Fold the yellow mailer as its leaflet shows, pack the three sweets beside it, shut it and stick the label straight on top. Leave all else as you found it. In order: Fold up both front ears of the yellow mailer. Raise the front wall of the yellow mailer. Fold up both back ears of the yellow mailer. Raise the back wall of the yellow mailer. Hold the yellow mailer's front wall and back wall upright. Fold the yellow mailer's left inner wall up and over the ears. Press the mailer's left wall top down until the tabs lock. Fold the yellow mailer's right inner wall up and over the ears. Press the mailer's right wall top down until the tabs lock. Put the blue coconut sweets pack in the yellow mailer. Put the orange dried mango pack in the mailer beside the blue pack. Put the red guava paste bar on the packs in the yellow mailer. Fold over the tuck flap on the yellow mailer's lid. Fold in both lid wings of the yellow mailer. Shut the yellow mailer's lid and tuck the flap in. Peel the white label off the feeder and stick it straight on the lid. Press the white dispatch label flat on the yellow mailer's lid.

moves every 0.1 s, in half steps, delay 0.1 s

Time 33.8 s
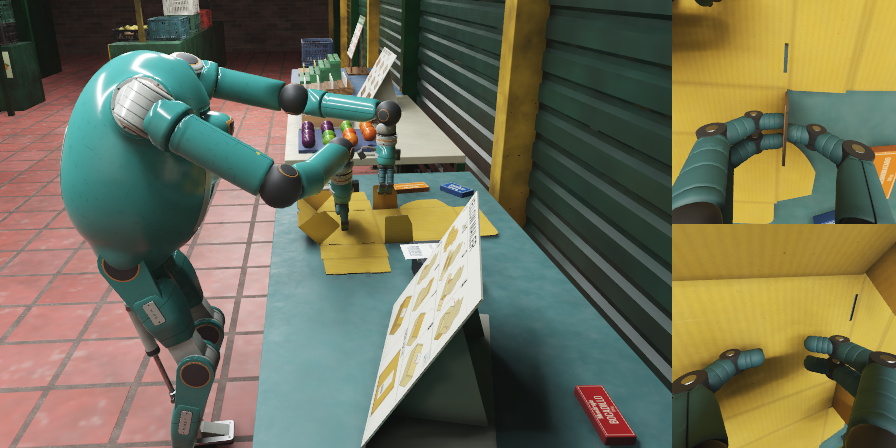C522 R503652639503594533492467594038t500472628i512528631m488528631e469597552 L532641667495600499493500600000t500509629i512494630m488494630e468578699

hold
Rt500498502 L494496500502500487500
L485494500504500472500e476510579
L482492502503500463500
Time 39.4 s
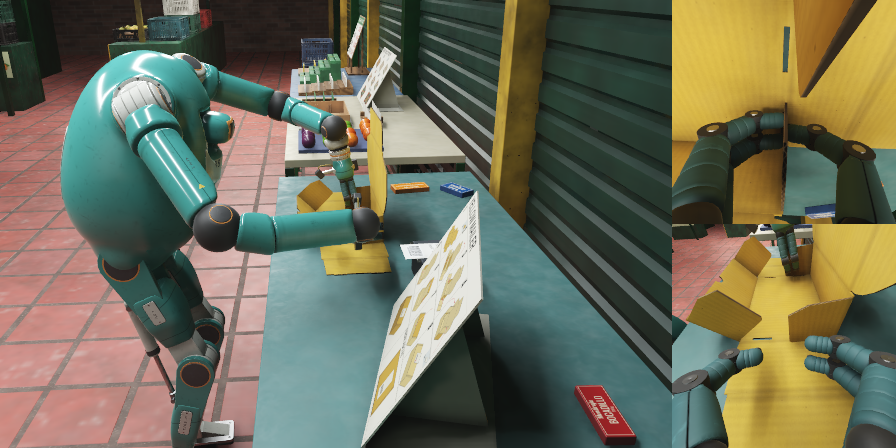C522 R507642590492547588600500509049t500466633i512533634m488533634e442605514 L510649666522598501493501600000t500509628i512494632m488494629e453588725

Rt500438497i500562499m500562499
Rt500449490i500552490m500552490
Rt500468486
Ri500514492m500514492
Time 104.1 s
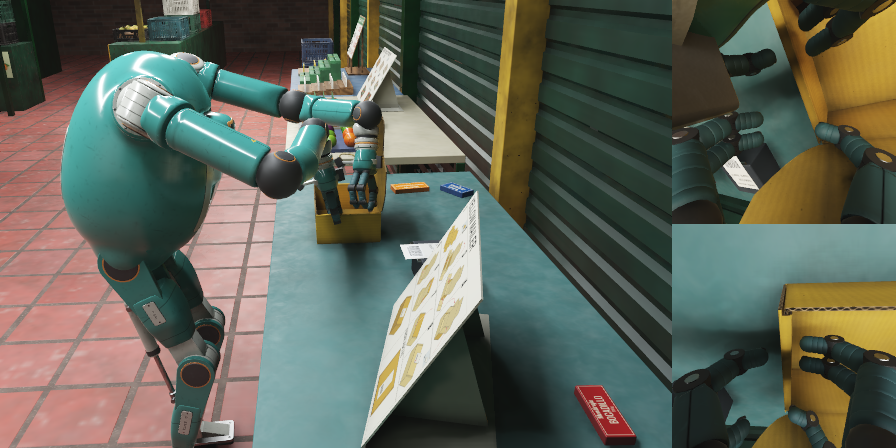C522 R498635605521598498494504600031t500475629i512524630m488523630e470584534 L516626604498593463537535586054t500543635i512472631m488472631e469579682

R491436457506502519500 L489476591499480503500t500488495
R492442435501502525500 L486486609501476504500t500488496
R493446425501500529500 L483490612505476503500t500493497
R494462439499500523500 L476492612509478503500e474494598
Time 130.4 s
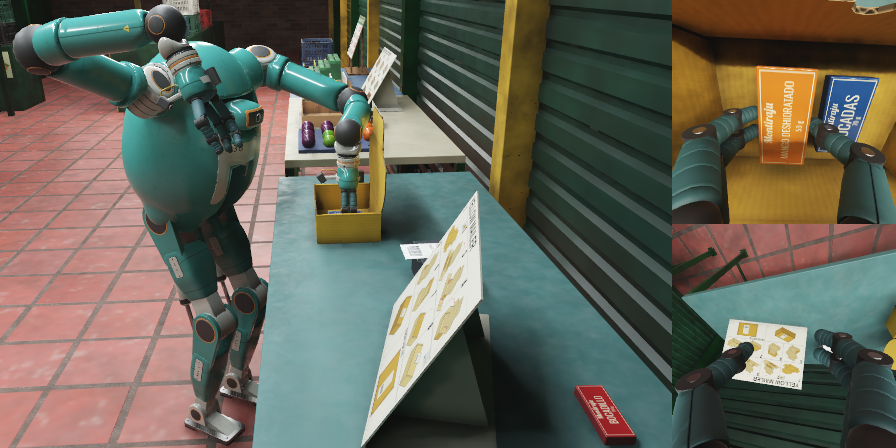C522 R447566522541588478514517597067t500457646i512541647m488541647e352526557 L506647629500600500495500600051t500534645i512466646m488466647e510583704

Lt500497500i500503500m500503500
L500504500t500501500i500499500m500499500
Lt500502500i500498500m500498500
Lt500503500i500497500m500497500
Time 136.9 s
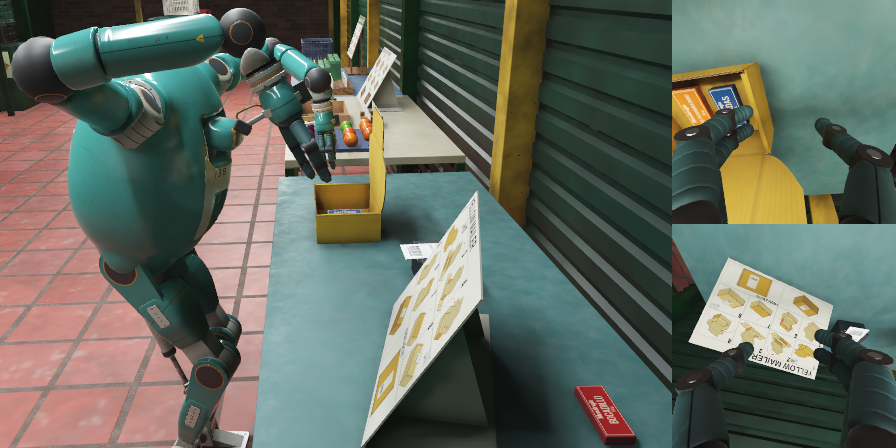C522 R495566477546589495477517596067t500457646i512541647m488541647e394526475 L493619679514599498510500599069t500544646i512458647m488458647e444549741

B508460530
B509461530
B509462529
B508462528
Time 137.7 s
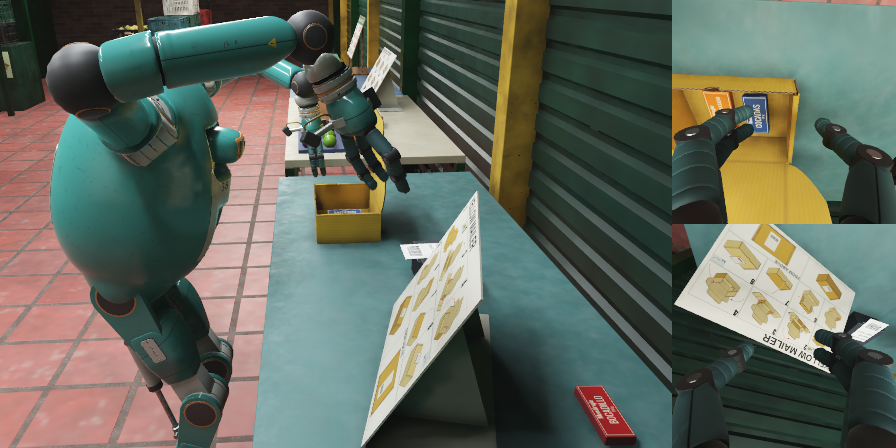C522 R521566464547588503462518591067t500457646i512541647m488541647e422526445 L485619662514599501493500600069t500544646i512458647m488458647e426549715

B507469523
B506471522
B505473521
B505475519
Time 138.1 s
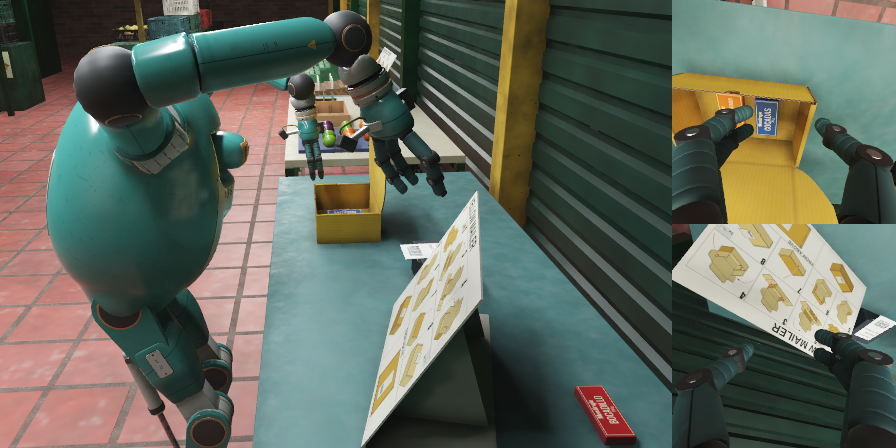C522 R531566460547588506456518588067t500457646i512541647m488541647e431526437 L483619656514599502487500599069t500544646i512458647m488458647e422549707

B505476517
B504478516
B504481514
B503484512
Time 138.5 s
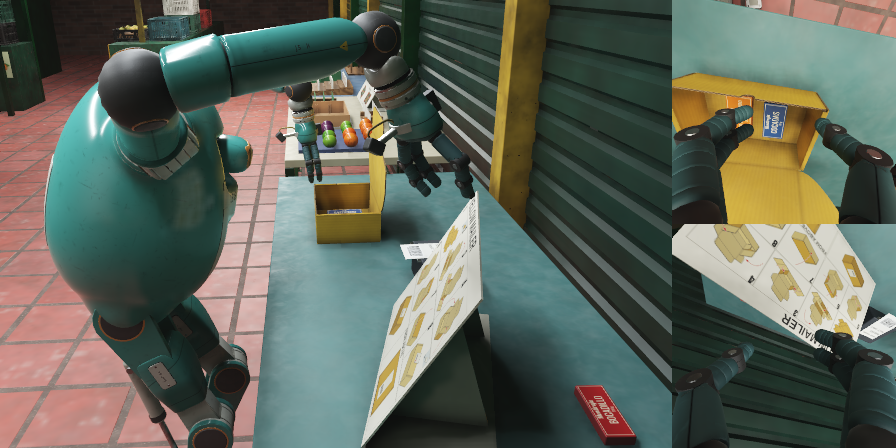C522 R541567457546588508451518586067t500457646i512541647m488541647e444526427 L482619650514599503482500598069t500544646i512458647m488458647e417549696

B503486510
B502489509
B502491507
B501494505
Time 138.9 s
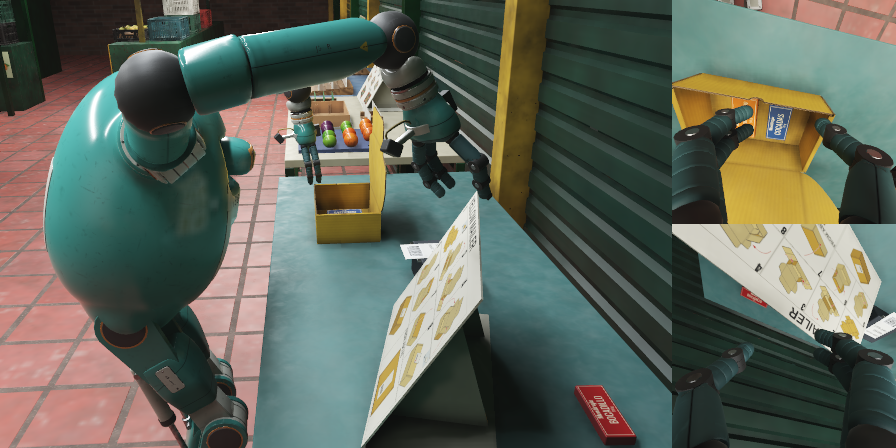C522 R545566456546588509449518584067t500457646i512541647m488541647e448526424 L481619648514599503479500598069t500544646i512458647m488458647e416549693

B501496503
hold
B498498502
B496494505
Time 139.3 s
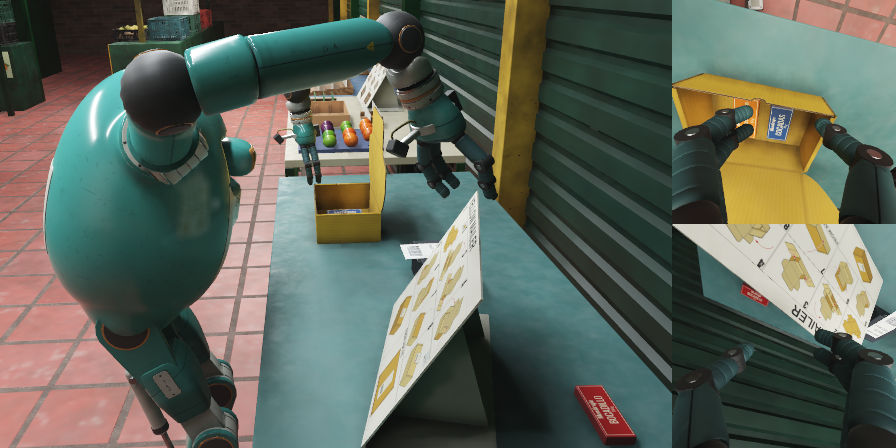C522 R546566456546588510449518584067t500457646i512541647m488541647e450526423 L481619647514599503479500598069t500544646i512458647m488458647e415549691

B494490508
B493486511
B491483514
B490479517
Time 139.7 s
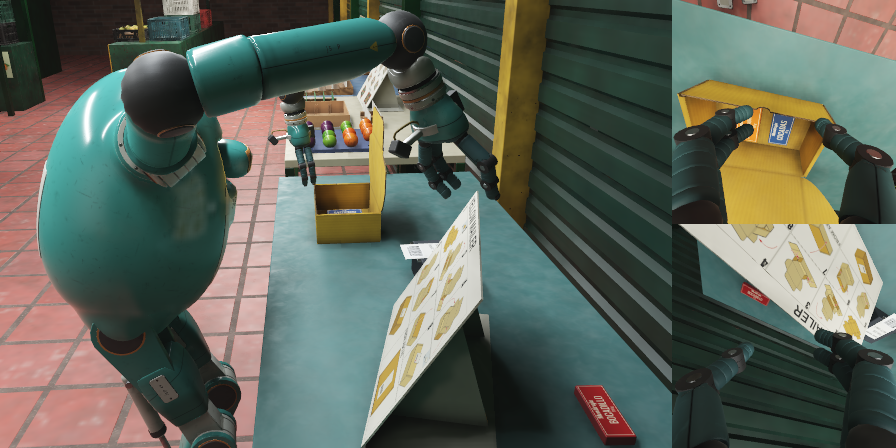C522 R547566454546588511446518582067t500457646i512541647m488541647e452526418 L476619643514599503475500597069t500544646i512458647m488458647e408549685

B488476519
B486473522
B485471524
B484468526
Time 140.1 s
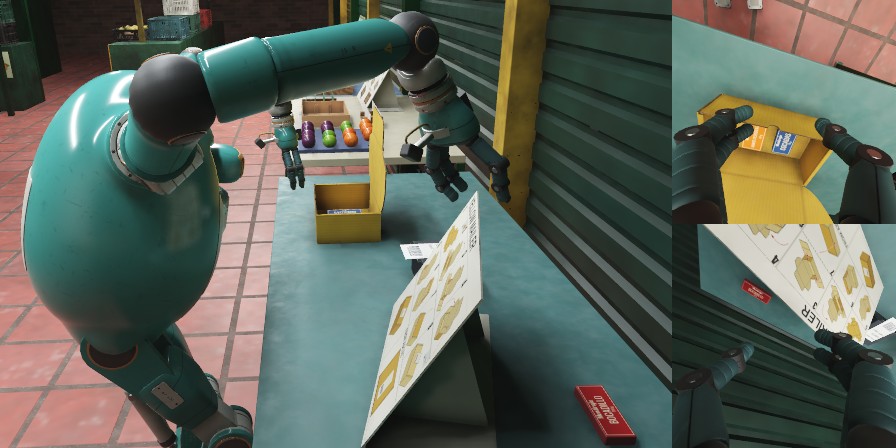C522 R550566451545588514441518579067t500457646i512541647m488541647e458526409 L467619635514599504469500595069t500544646i512458647m488458647e397549672

B483467528
B481464530
B481463530
B480462531
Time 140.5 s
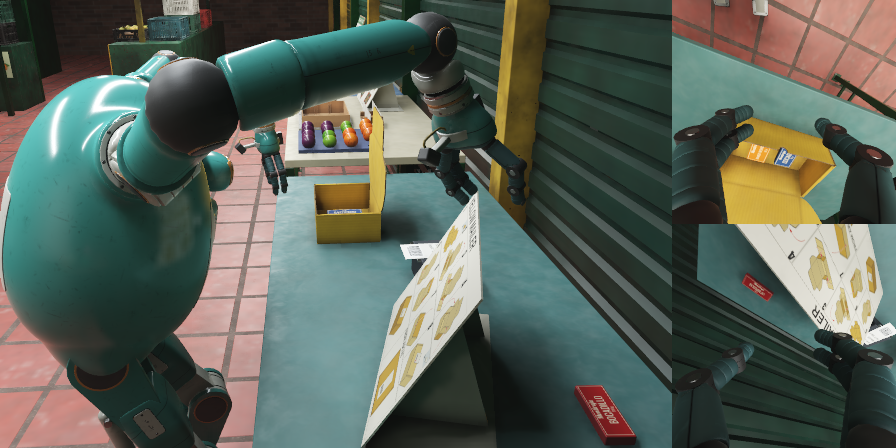C522 R554566448544588518434518573067t500457646i512541647m488541647e466526397 L455619623513599505461500592069t500544646i512458647m488458647e382549654

B480461532
B480460533
B480460533
B480460532
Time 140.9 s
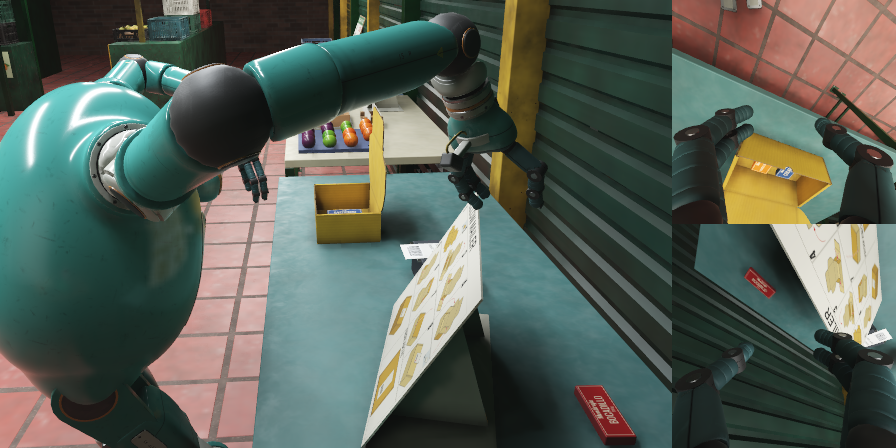C522 R559566444542588522427518566067t500457646i512541647m488541647e476526385 L443619609513599507452500588069t500544646i512458647m488458647e367549633

B480461531
B481462531
B482464531
B482465529
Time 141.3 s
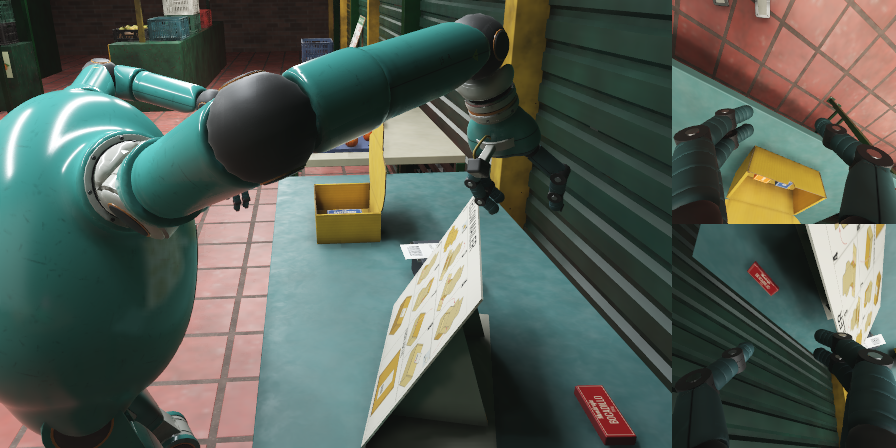C522 R564566440539588526421518559067t500457646i512541647m488541647e487526375 L433619594512599508444500583069t500544646i512458647m488458647e355549611

B483467527
B484469526
B485472524
B486474521
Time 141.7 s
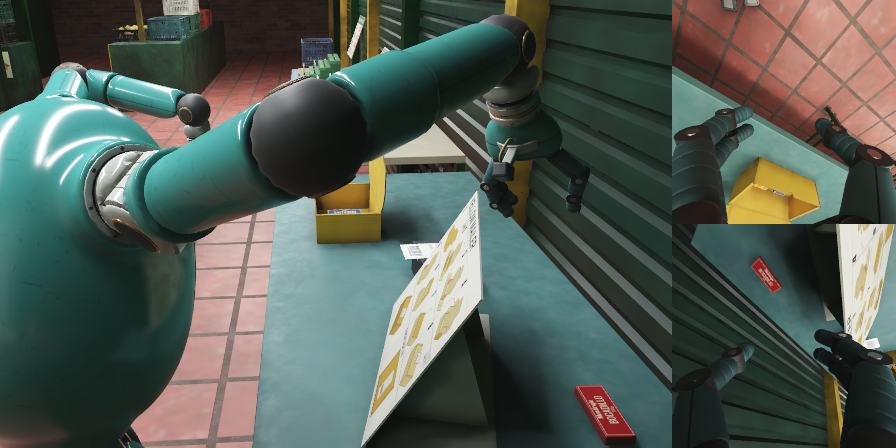C522 R568566438537588529417518553067t500457646i512541647m488541647e497526367 L426619581511599509438500578069t500544646i512458647m488458647e347549592

B488477518
B490480516
B492484514
B493488511
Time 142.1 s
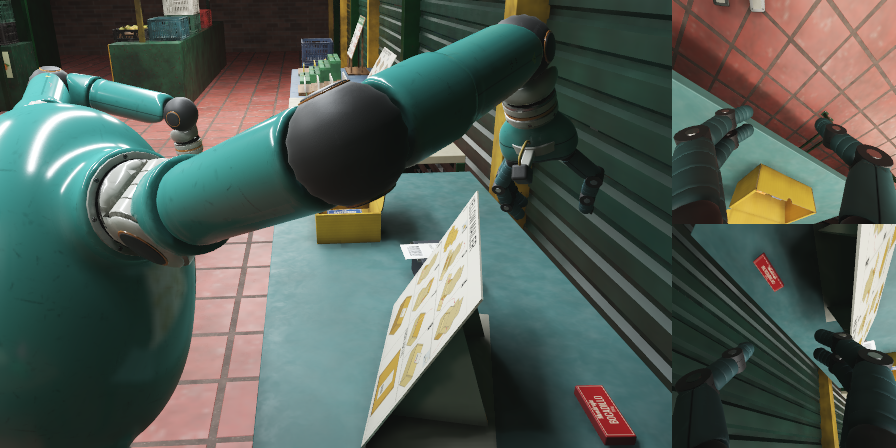C522 R571566437536588531414518549067t500457646i512541647m488541647e503526362 L422619573511599509434500575069t500544646i512458647m488458647e343549579

B495491507
B497495504
hold
B500499501
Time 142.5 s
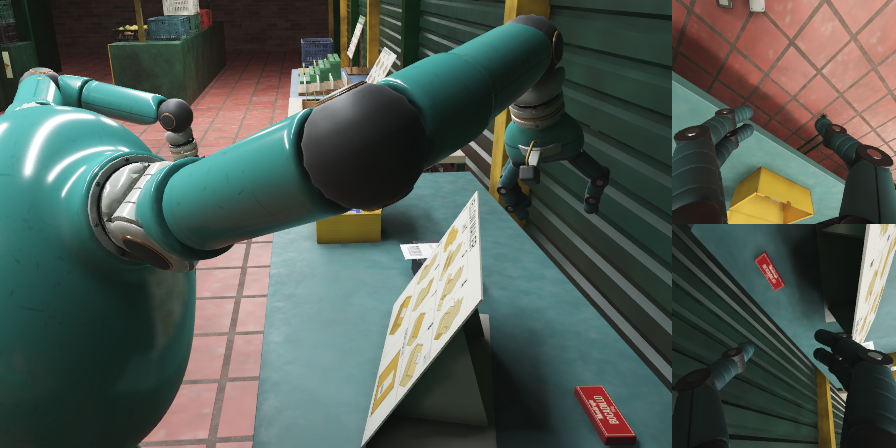C522 R572566436535588532414518547067t500457646i512541647m488541647e505526360 L420619570511599510433500574069t500544646i512458647m488458647e341549575

B500499501
B499498502
B498497502
B497496503
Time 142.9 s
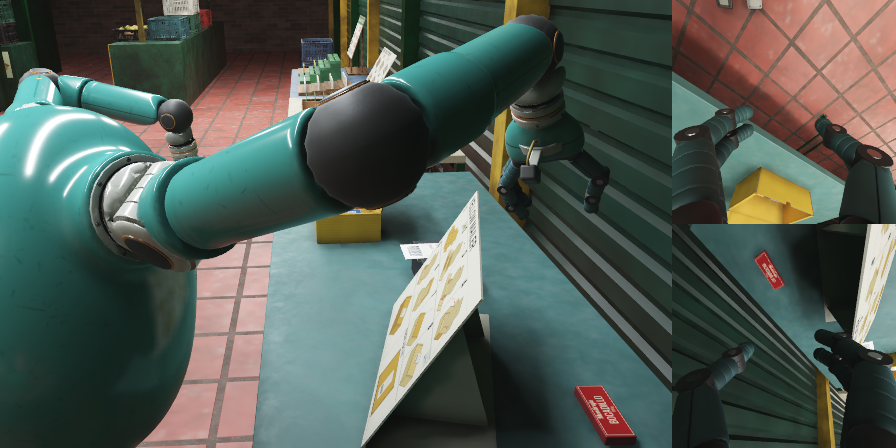C522 R572566437535588532414518547067t500457646i512541647m488541647e505526360 L420619570510599509433500574069t500544646i512458647m488458647e341549575

B497495504
B497494505
B497494505
B497493505
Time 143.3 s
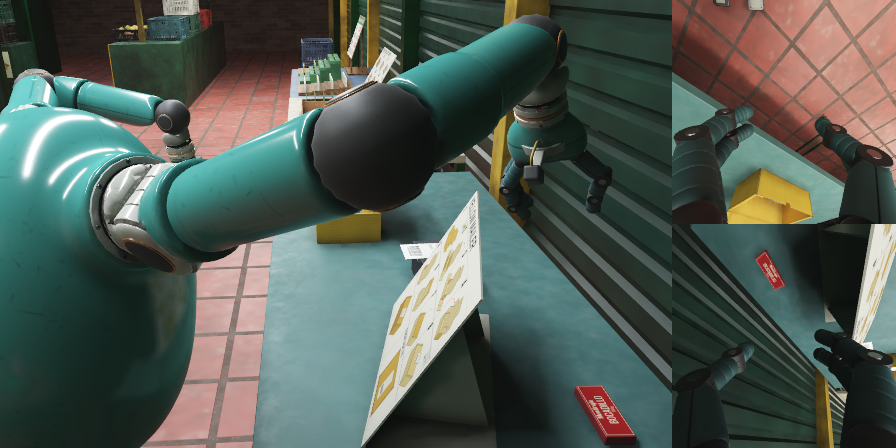C522 R573566436535588532413518546067t500457646i512541647m488541647e507526359 L419619567510599510432500573069t500544646i512458647m488458647e340549571

B496493506
B496492506
B496492507
B495491507
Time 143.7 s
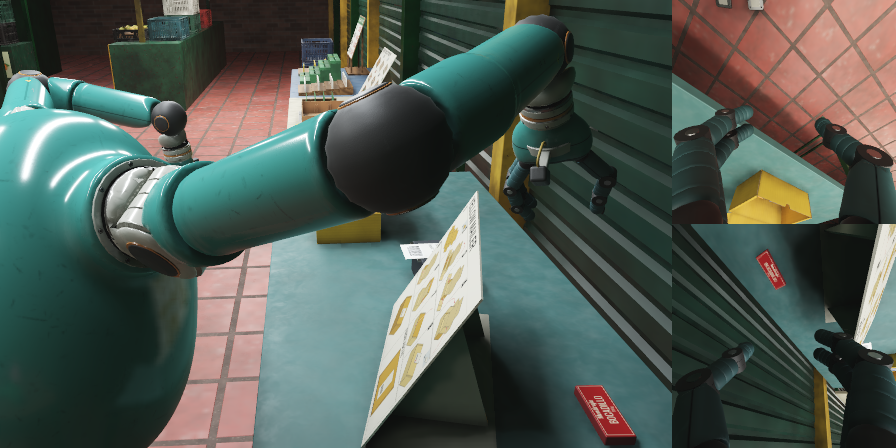C522 R574566436534588533412518544067t500457646i512541647m488541647e510526357 L418619564510599510430500572069t500544646i512458647m488458647e339549566

B495491508
B495491508
B495491508
B495490508
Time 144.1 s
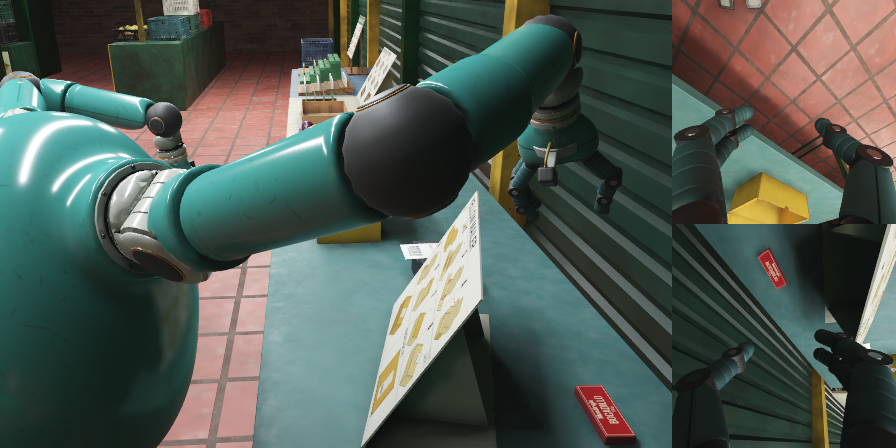C522 R575566436533588533411518542067t500457646i512541647m488541647e513526355 L416619560510599510429500570069t500544646i512458647m488458647e337549560

B495490508
B495491508
B495491507
B495491507
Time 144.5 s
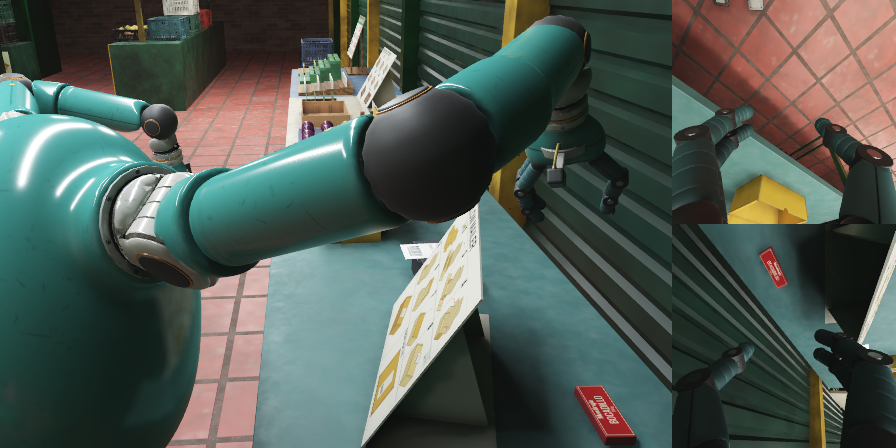C522 R577566435533588534410518540067t500457646i512541647m488541647e517526353 L415619555510599510427500568069t500544646i512458647m488458647e336549554

B495491508
B495491508
B495491507
B496492506
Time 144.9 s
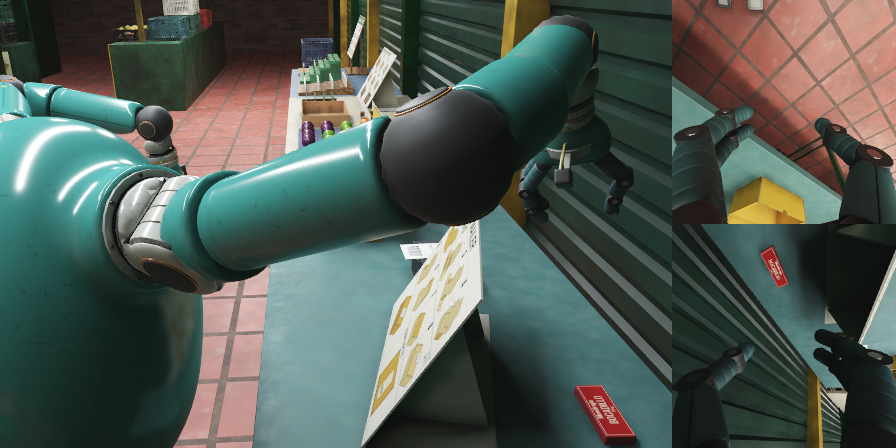C522 R578566435532588535409518538067t500457646i512541647m488541647e520526352 L414619551509599511425500567069t500544646i512458647m488458647e334549548

B496493506
B496493506
B497494505
B497494504
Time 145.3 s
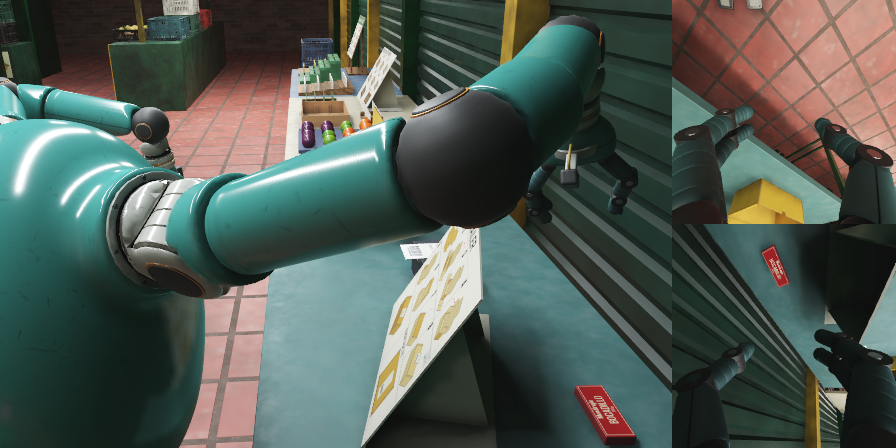C522 R579566434531588536409518536067t500457646i512541647m488541647e522526350 L413619548509599511424500565069t500544646i512458647m488458647e333549544

B497495504
B498496504
B499497503
B499497502
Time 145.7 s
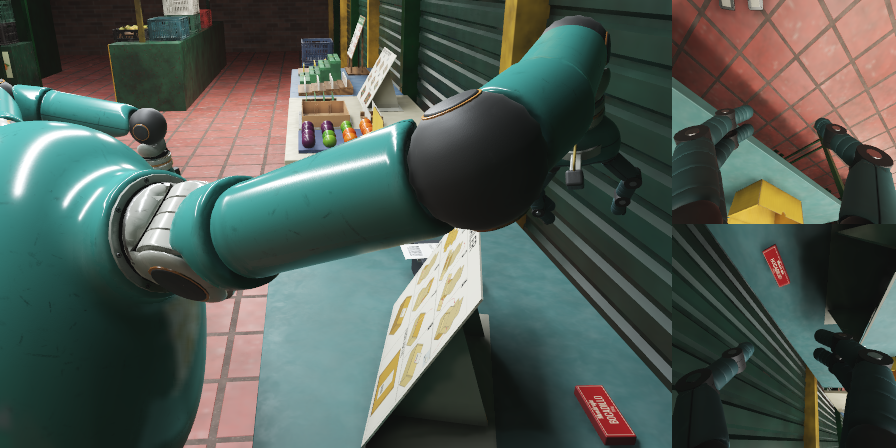C522 R580566434531588536408518535067t500457646i512541647m488541647e524526350 L412619546509599511424500565069t500544646i512458647m488458647e333549541

hold
hold
hold
hold
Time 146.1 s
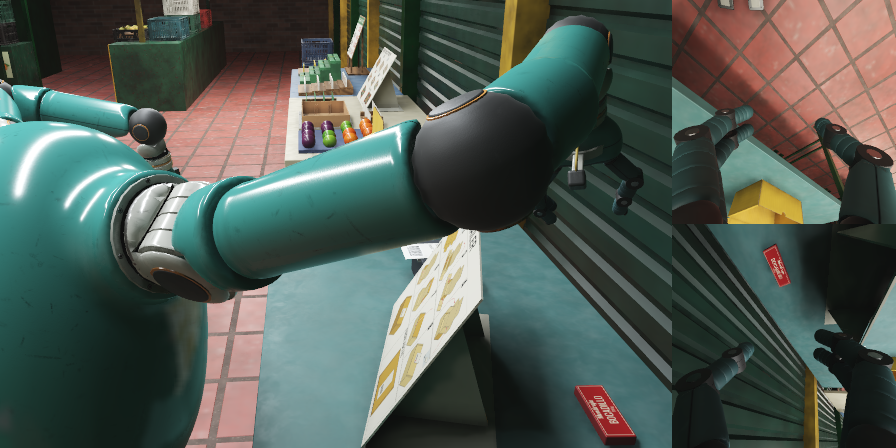C522 R580566434531588536408518535067t500457646i512541647m488541647e524526349 L412619546509599511424500564069t500544646i512458647m488458647e333549540

hold
hold
hold
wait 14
R517548501495492504500
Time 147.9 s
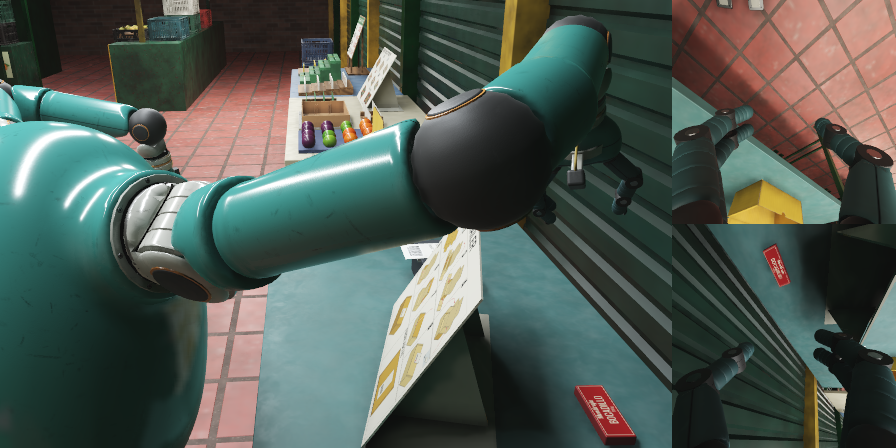C522 R580566434531588536408518535067t500457646i512541647m488541647e524526349 L412619546509599511424500564069t500544646i512458647m488458647e333549540

R533594504490486509500
R542618506487484512500
R541614504487482510500
R539614503487482510500
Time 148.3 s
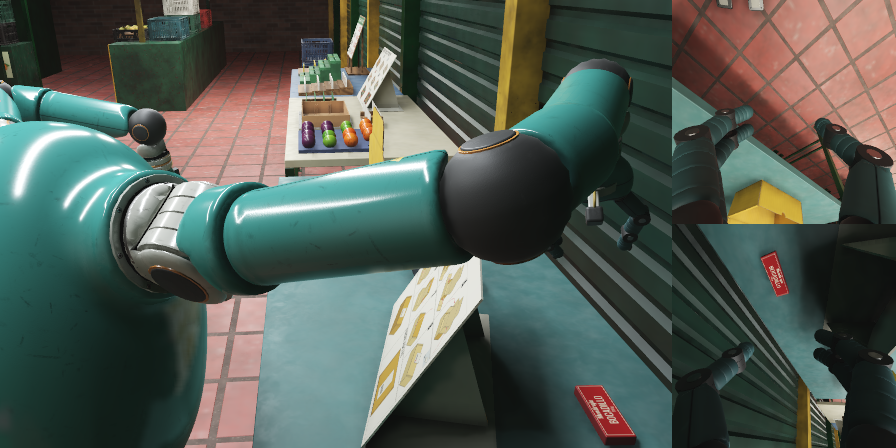C522 R587586435521592532404513525067t500457646i512541647m488541647e534540355 L412619546509599511424500564069t500544646i512458647m488458647e333549540

R537612503487484510500
R539616505488484510500
R539614505488484510500
R539614505487482510500
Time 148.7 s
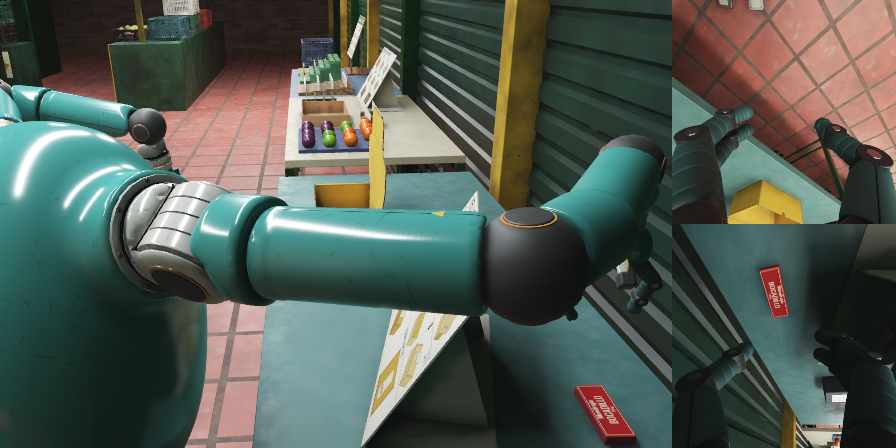C522 R593607435511596526401507513067t500457646i512541647m488541647e539554362 L412619546509599511424500564069t500544646i512458647m488458647e333549540

R537612505488484508500
R528606504491488505500
R517590501492494502500e505540542
R508552500496498501500
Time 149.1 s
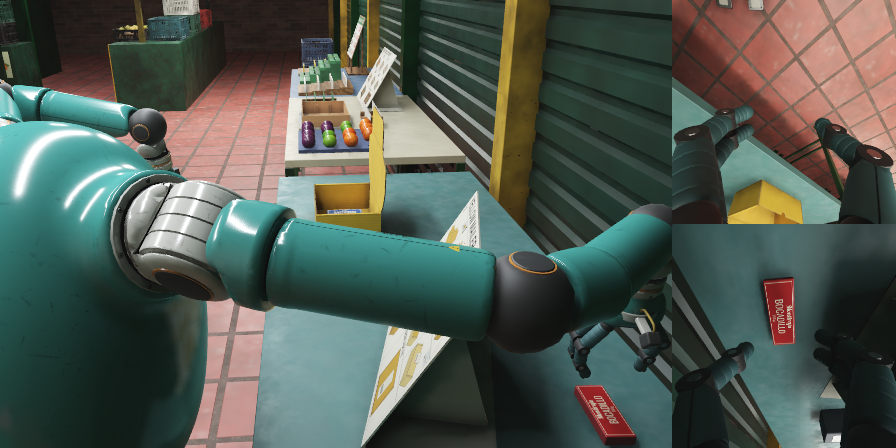C522 R600631436500598519400500500067t500457646i512541647m488541647e543569376 L412619546509599511424500564069t500544646i512458647m488458647e333549540

hold
hold
R500500500
R500506500
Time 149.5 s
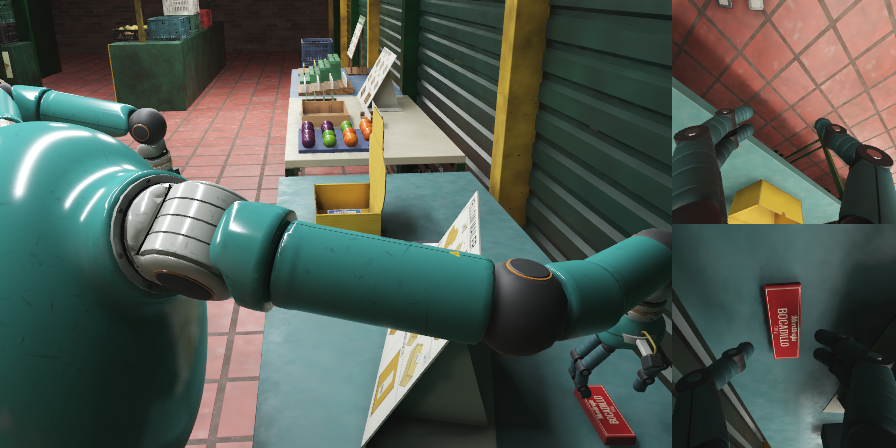C522 R601638436500599517400500499067t500457646i512541647m488541647e544572379 L412619546509599511424500564069t500544646i512458647m488458647e333549540

R499532503
R497556503t500504500i500496500m500496500
R496558501t500512500i500488500m500488500
R500542500t500512500i500488500m500488500
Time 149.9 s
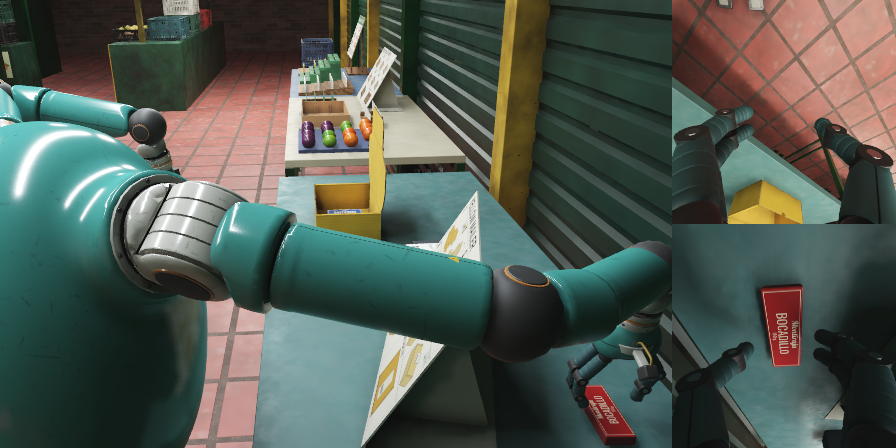C522 R601646436499599517400500499063t500459646i512539647m488539647e543576381 L412619546509599511424500564069t500544646i512458647m488458647e333549540

R500524500t500512500i500488500m500488500
Rt500506500i500496500m500496500
Rt500504499i500497499m500497499
Rt500508497i500494498m500494498
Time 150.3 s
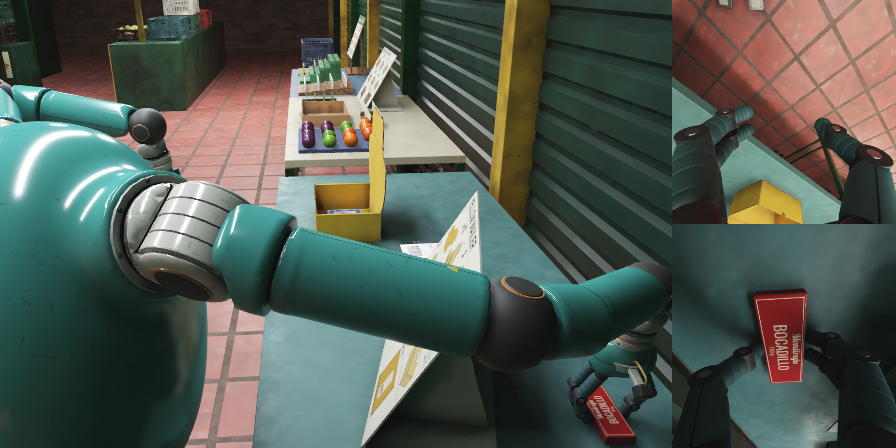C522 R601650436500599517400500499041t500471645i512529646m488529646e543578382 L412619546509599511424500564069t500544646i512458647m488458647e333549540

Rt500513496i500490497m500490497
hold
Rt500513497i500490498m500489498
Rm500490498
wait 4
R502498499
hold
hold
hold
R499456503
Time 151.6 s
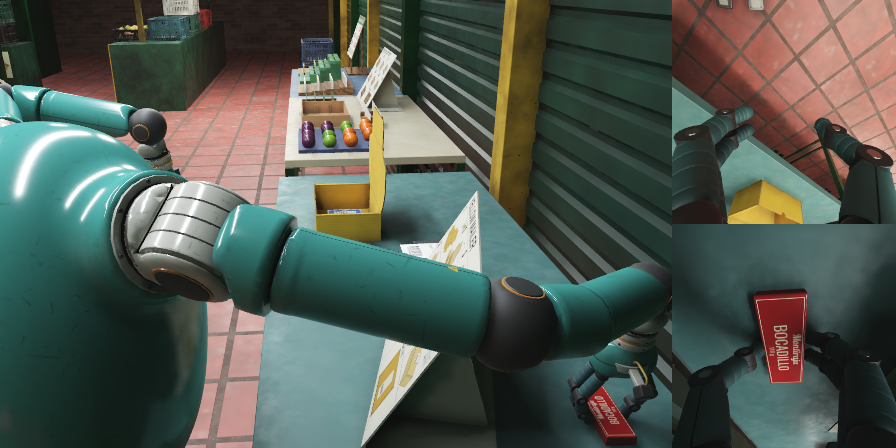C522 R601650436500599517400500499040t500471645i512528646m488528646e543578382 L412619546509599511424500564069t500544646i512458647m488458647e333549540

R496412501502500499500
R489388497505504496500
R475392493506508494500e494434439
R465388490508512493500e487426431
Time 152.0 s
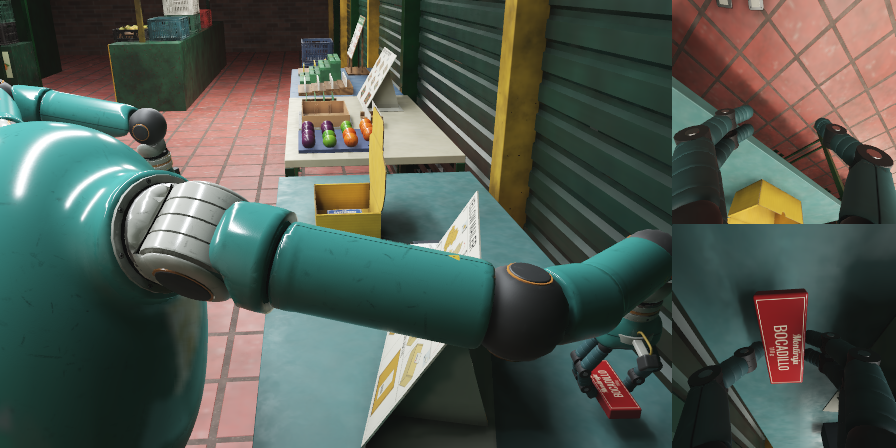C522 R599632436502598519400502502040t500471645i512528646m488528646e543567373 L412619546509599511424500564069t500544646i512458647m488458647e333549540

R461386489512514492500e480422429
R459388490512514492500e473422433
R460384492512514490500e470414444
R460384492512514490500
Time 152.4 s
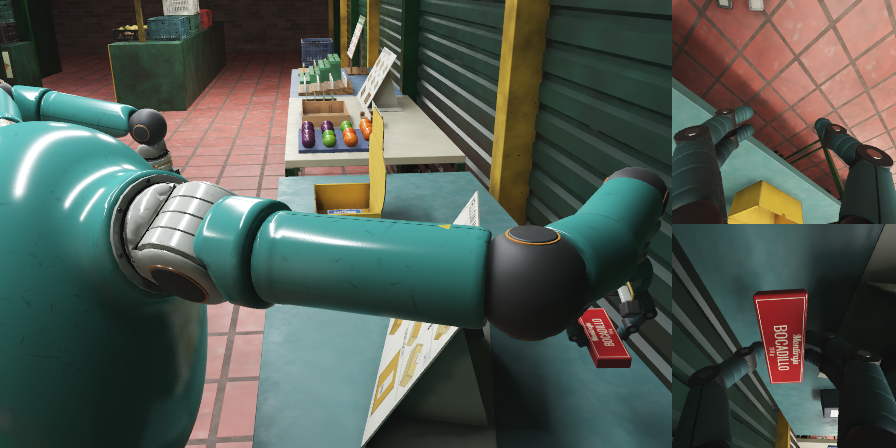C522 R592611434510596525401508511040t500471645i512528646m488528646e539554361 L412620546509599511424500565069t500544646i512458647m488458647e333549540

R458388492512514492500
R459386490512514492500
R459388490512514492500
R460388492512514492500
